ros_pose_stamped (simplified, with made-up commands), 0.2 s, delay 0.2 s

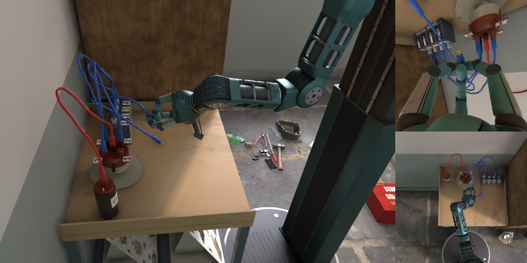R 545 -114 170, 78 -44 -45, 63 50 60, 8, tips 0 -9 152, 13 8 150, 12 -7 130. Base. Camera 659 632 705, -26 -74 -62, -96 29 5
pose: {position: {x: 0.5448, y: -0.1141, z: 0.1705}, orientation: {x: 0.498, y: 0.690, z: 0.056, w: 0.522}}
gripper: {position: 0.0082}
thumb: {thumb_x: 0.0000, thumb_y: -0.0087, thumb_z: 0.1519}
index: {index_x: 0.0131, index_y: 0.0075, index_z: 0.1497}
middle: {middle_x: 0.0117, middle_y: -0.0067, middle_z: 0.1298}
base: {forward: 0.0000, left: 0.0000, turn_left: 0.000}

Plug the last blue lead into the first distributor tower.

pose: {position: {x: 0.5908, y: -0.0777, z: 0.1698}, orientation: {x: 0.469, y: 0.644, z: 0.088, w: 0.598}}
gripper: {position: 0.0050}
thumb: {thumb_x: 0.0000, thumb_y: 0.0107, thumb_z: 0.1396}
index: {index_x: -0.0070, index_y: -0.0042, index_z: 0.1355}
middle: {middle_x: 0.0118, middle_y: -0.0070, middle_z: 0.1295}
base: {forward: 0.0001, left: 0.0000, turn_left: 0.000}
